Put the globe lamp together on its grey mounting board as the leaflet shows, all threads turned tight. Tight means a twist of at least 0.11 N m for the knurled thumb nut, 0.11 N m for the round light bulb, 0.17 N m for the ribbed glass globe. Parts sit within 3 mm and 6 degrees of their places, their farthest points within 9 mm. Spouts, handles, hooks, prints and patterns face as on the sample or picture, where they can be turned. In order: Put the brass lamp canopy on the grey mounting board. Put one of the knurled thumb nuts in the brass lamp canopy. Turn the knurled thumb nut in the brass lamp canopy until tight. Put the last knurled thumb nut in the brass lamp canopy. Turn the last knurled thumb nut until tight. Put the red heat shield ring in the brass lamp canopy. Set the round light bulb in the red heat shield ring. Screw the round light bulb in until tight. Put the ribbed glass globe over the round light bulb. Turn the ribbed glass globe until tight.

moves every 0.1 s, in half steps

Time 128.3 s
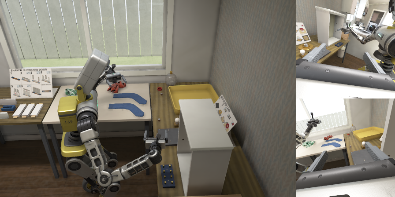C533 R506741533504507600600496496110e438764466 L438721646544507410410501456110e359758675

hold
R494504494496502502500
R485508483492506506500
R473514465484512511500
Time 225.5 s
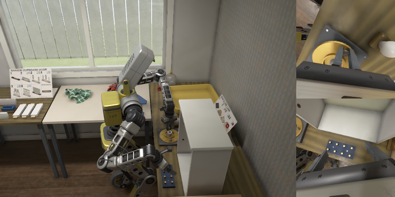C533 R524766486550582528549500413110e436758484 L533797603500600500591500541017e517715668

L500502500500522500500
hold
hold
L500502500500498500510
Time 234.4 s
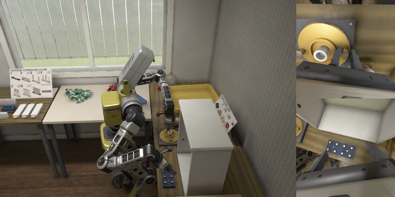C533 R524766486550582528549500413110e436758484 L532797603500600500508500600026e516717669

L502500500500390500500
L502500500500390498500
L504500498500390498500
L504500498498390498500e498506502
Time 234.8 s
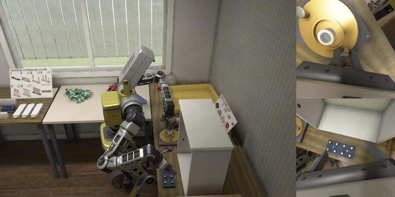C533 R524766486550582528549500413110e436758484 L533797603500600500433500574026e516720669

L500500500500390500500
L500500500500390500500
L500500500500390500500
L500500500500390498500
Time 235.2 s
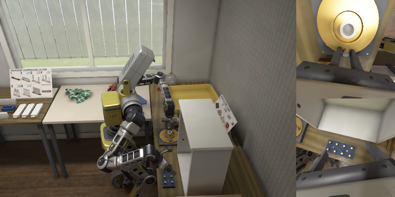C533 R524766486550582528549500413110e436758484 L533797603500600500400500503026e515722670

L498500500500390498500
L500500500500390500500
L500500500500390500500
L500500500500390500500
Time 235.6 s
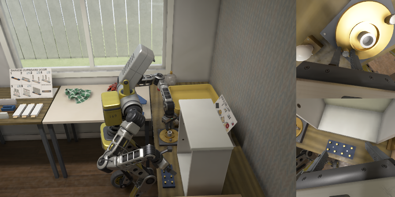C533 R524766486550582528549500413110e436758484 L533797603500600500430500429026e514726671

L498500500500390500500e496514502
L502500500500390498500
L506500498500390498500
L504500498500390498500
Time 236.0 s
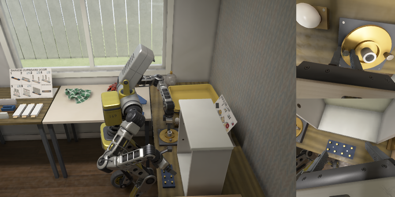C533 R524766486550582528549500413110e436758484 L532797603500600500503500400026e513729671

L500500500500390500500e496514500
L502500498500390498500
L506500498500390498500
L500502498500390500500
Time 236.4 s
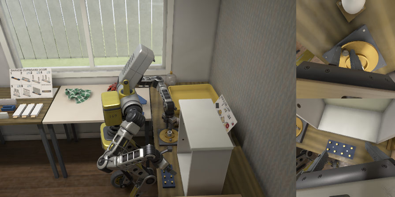C533 R524766486550582528549500413110e436758484 L533797603500600500574500433026e512733671

L500500500500396498500
L500500500500422500500
L500500500500452500500
L500500500500478500500
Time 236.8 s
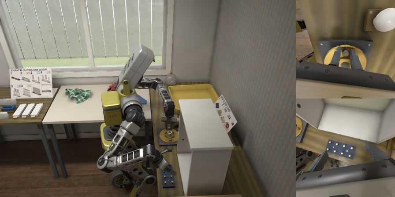C533 R524766486550582528549500413110e436758484 L533797603500600500599500485026e511737671

hold
hold
L500500500500500500484
hold
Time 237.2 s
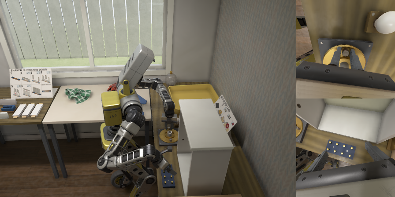C533 R524766486550582528549500413110e436758484 L533797603500600500599500488018e511737671

hold
hold
L500500500500508500500
L500500500500546500500
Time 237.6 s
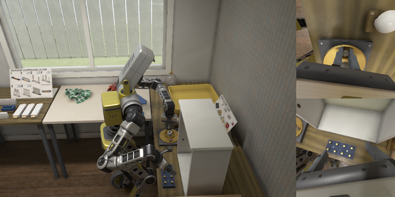C533 R524766486550582528549500413110e436758484 L533797603500600500598500482016e511737671

L500500500500588500500e508476502
L500500500500608500500
L500500500500612500500
L500500500500614500500
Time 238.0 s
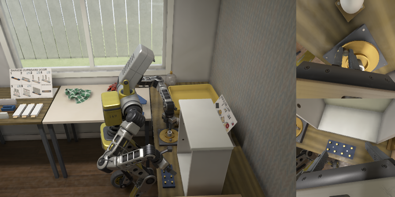C533 R524766486550582528549500413110e436758484 L533797603500600500557500418016e512732671

L500500500500612500500
L500500500500612500500
L500500500500612502500
L500500500500612502500
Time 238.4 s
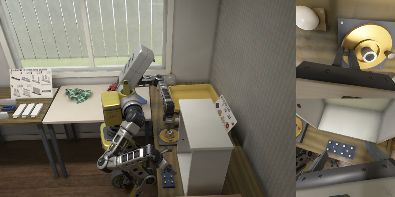C533 R524766486550582528549500413110e436758484 L532797603500600500478500403016e513729671

L502500500500612500500e506476498
L500500500500614500500
L500500500500614500500
L500500500500612500500
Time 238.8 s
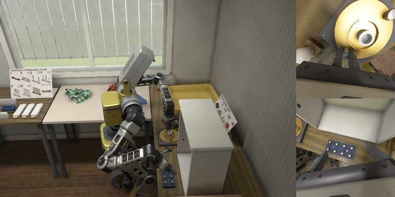C533 R524766486550582528549500413110e436758484 L533797603500600500413500451016e514724671

L500500500502612500500
L500500500502612500500
L500500500502612500500
L500500500502614500500
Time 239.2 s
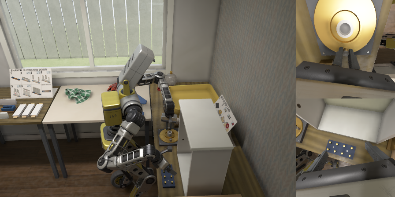C533 R524766486550582528549500413110e436758484 L533797603500600500405500531016e515722670

L500500500502614500500
L500500500502612500500
L500500500502612500500
L500500500502612500500
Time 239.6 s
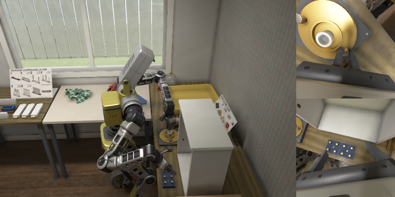C533 R524766486550582528549500413110e436758484 L533797603500600500460500591016e516719670

L500500500502608500500
L500500500502580500500e504482496
L500500500502548500500
L500500500502524500500
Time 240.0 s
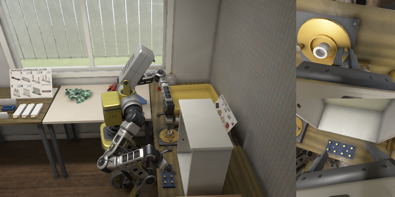C533 R524766486550582528549500413110e436758484 L533797603500600500508500600016e516717669

hold
hold
L500498500500548500500
L500498500500588500500
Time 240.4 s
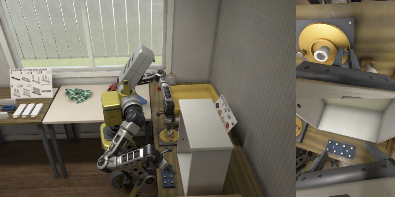C533 R524766486550582528549500413110e436758484 L533797603500600500531500595016e516716669

L500498500500578500500
L500498500502548500500
L500498500502524500500
L500498500500510500500
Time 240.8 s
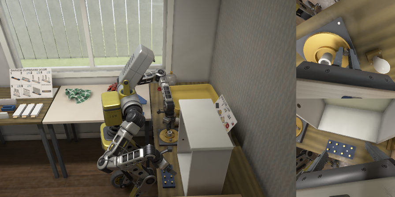C533 R524766486550582528549500413110e436758484 L533797603500600500557500582017e517716668

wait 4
L498496500
hold
hold
L498496500500548500500
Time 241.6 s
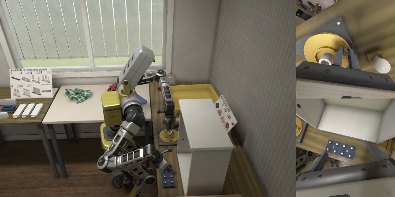C533 R524766486550582528549500413110e436758484 L533797603500600500561500579017e517716668

L498496500500590500500
L500496500500580500500
L500496500500550500500
L500496500500526500500
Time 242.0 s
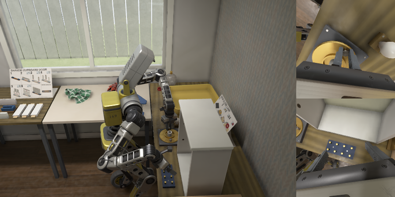C533 R524766486550582528549500413110e436758484 L532797603500600500590500543017e517715668

hold
hold
L500496500500504500510
L500496500500504500509
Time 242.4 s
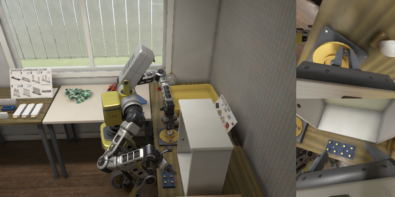C533 R524766486550582528549500413110e436758484 L533797603500600500591500541027e517715668

hold
hold
L500502500500492500500
L500500500500456500500
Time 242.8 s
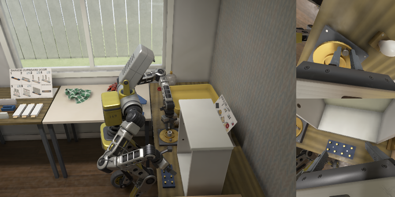C533 R524766486550582528549500413110e436758484 L533796603500600500589500546026e517715668

L500500500500418500500
L500500500500400500500
L498502500500396500500e500502500
L500500500500396500500
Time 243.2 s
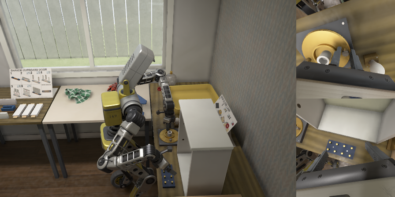C533 R524766486550582528549500413110e436758484 L532796603500600500536500593026e516716669

L502500498500396500500
L504500498500396498500
L502500500500400498500
L500500500500424498500
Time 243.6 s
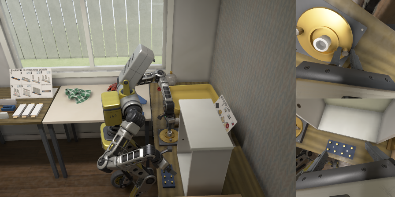C533 R524766486550582528549500413110e436758484 L532796603500600501464499593026e516718669

L502496498498454500500
L504484498498478500500
L506470500500488498500
L500468508502484496500
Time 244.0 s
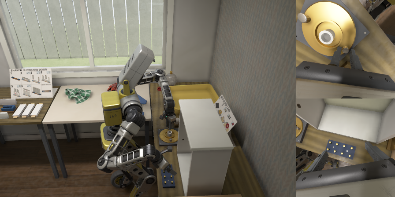C533 R524766486550582528549500413110e436758484 L533793603500600500450500587026e516717670

L497476520504472496500
L499484526504466496500
L499492528504464498500
L497496532506464496500
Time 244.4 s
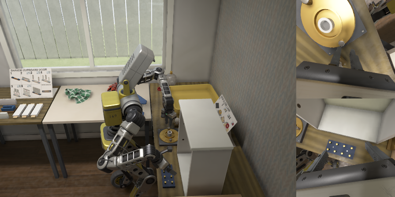C533 R524766486550582528549500413110e436758484 L532789609502600504429499570026e514714673

L497496534506462496500
L497496536504462494500
L497496536504464494500
L497496538506464494500
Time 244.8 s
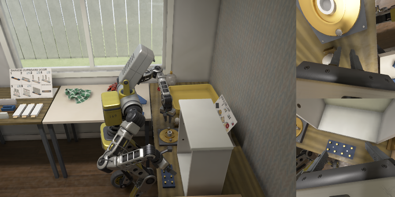C533 R524766486550582528549500413110e436758484 L532788617505600508412500548026e511713678

L498498542506464494500
L498500544504464494500e481488527
L496500544502462494500e479488527
L496498544502462492500e477494527
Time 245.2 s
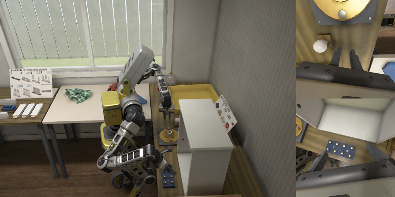C533 R524766486550582528549500413110e436757484 L531788626507599513402504521026e507711684

L496498546504464492500e473500533
L498498548504464492500
L496500550504464492500
L496502552504464490500
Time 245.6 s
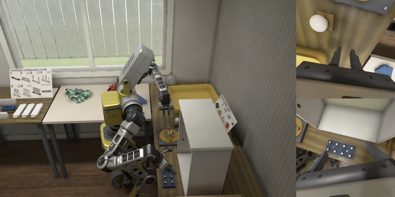C533 R524766486550582528549500413110e436757484 L530788637509598517401510495026e501711690

L496502554502464490500
L496502554502464490500
L494502556502464490538
L496500556502464490500
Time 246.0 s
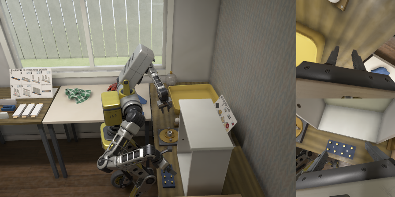C533 R524766486550582528549500413110e436757484 L529788649512597521407518468053e493712697

L496500558502464490500
L496502558502464488500
L494504558502466488500
L494502560502466488500
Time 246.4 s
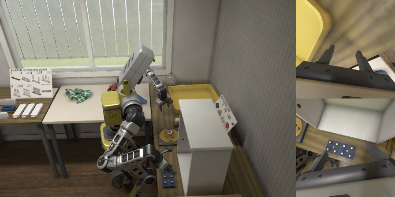C533 R524766486550582528549500413110e436757484 L528789661514596525420526445064e483713703

L494502560502464488500e455498522
L496504562499464486500e455498518
L496504562499464486500
L494502562499466486500
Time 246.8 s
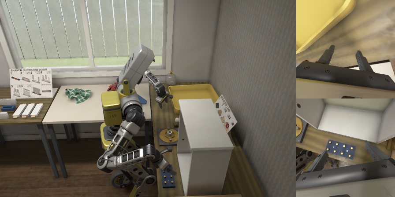C533 R524766486550582528549500413110e436757484 L527790675516594529441533426064e472713708

L494502562501466486500
L494502564501466486500
L496504564499466484500
L496504564499466484500
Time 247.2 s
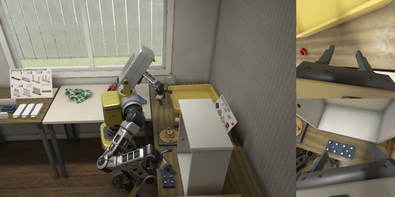C533 R524766486550582528549500413110e436757484 L525790688518592533465538414064e462715710

L494504564499466484500
L494502564497466484500
L494504564497466484500
L494504564499466484500
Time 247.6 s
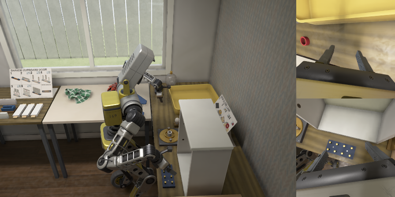C533 R524766486550582528549500413110e436757484 L524791702520591537493539408064e453716711

L494504564499466482500
L494502564497466482500
L494502564497468482500
L496502564497468482500
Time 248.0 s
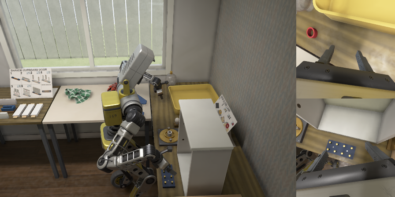C533 R524766486550582528549500413110e436757484 L523792716522588541521537409064e447716711

L494504564497468482500
L494504562497468480500
L494502562497468480500
L494502562497468480500
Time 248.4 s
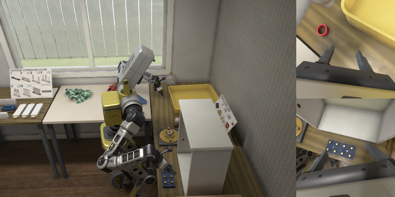C533 R524766486550582528549500413110e436757484 L522792730524586545547530417064e443716711

L494502562497468480500
L496502560497468480500
L496502560497468480500
L494502558497470478500
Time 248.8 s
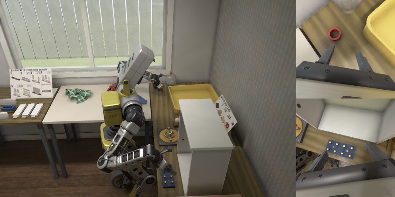C533 R524766486550582528549500413110e436757484 L521793743526583549569519430064e441716711

L494502558495470478500
L496500558495470478500
L496500554495470478500
L496500544497476482500
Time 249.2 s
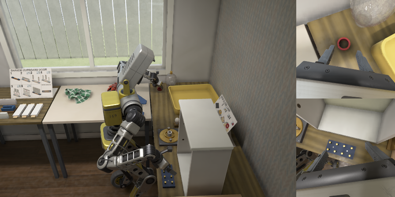C533 R524766486550582528549500413110e436757484 L519793755528581552585504447064e441717711

L497500534497482486500
L499500520500490492500
L500500506
hold
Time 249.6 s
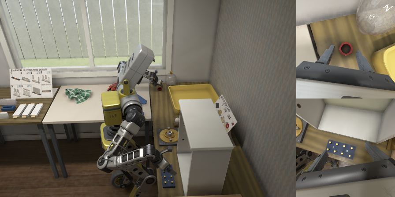C533 R524766486550582528549500413110e436757484 L519793759529580553588500453064e441717711

hold
hold
hold
L500502500
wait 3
